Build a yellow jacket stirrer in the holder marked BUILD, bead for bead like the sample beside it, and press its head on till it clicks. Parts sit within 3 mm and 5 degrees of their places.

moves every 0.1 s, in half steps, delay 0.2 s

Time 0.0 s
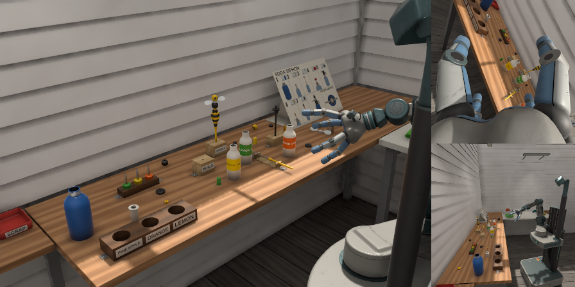C525 R579656591410538522522496598160t500407658i593500658m500593658r407500658e641603524

hold
R500494500
R500482500e500482500
R500466500e500464500
R500454500e500456500
R500450500e499456497
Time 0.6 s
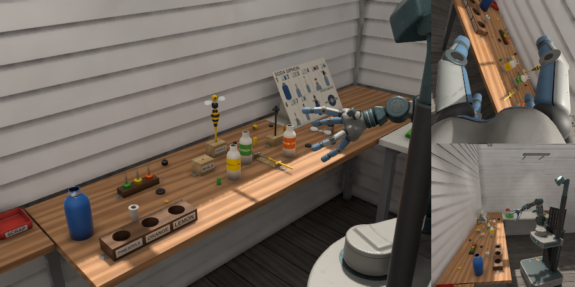C525 R579653591410538522522496598160t500407658i593500658m500593658r407500658e641602523

R498452499e499456497
R498454499e500456500
R500456500e500456500
R500460500e499458502
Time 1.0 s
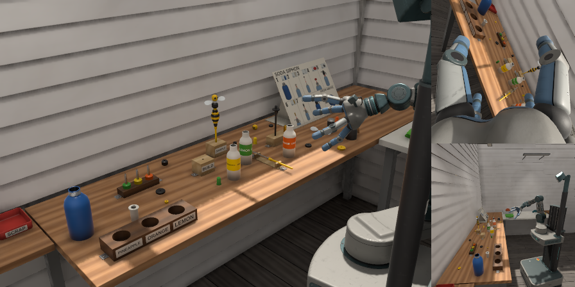C525 R579642591410539521522496598160t500407658i593500658m500593658r407500658e640592523

R500470500e502460505
R500484500e503474503
hold
hold
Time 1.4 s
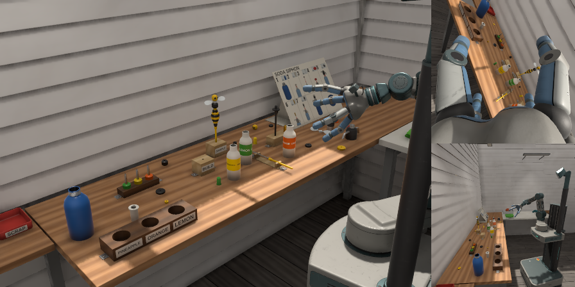C525 R579635591410538521522496598160t500407658i593500658m500593658r407500658e641583523

hold
hold
R500500500
B509500495
B523500487
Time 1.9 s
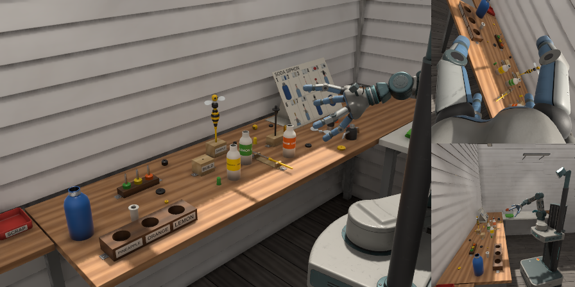C525 R579635591410538521522496598160t500407658i593500658m500593658r407500658e641582523

B536499479
B542499476
B538499479
B524500487
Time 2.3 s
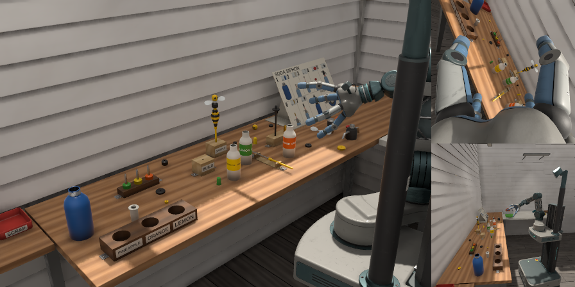C525 R575635600411538526526496596160t500407658i593500658m500593658r407500658e635582528

B511500492
B513500485
B526499467
R495502506 B537498452
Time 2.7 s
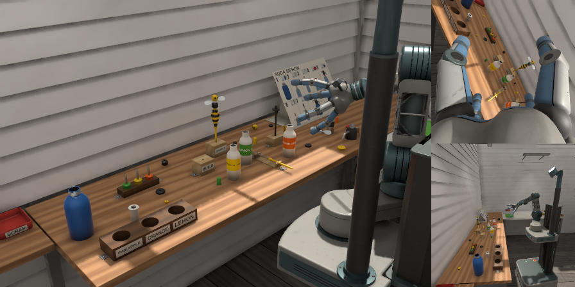C525 R572635607412538529530496595160t500407658i593500658m500593658r407500658e628582535

B539498450
B533499460
B520499477
hold
